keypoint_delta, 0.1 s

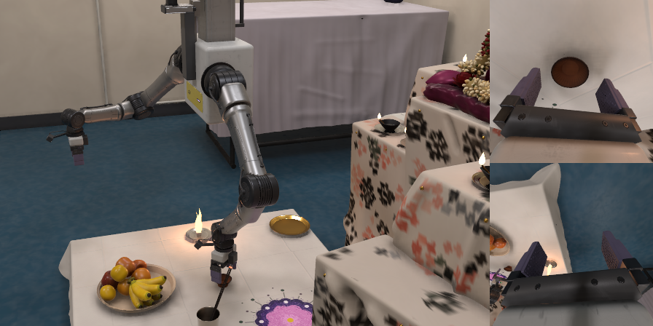R -694 875 2102, 0 100 0, -36 0 93, 94. L -68 1144 1669, -1 100 0, 49 1 87, 94. Base. Camera 1199, 0 39 92, 100 -1 0

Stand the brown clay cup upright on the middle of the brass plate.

R501500501 L497524497500500501500500501 B500500500
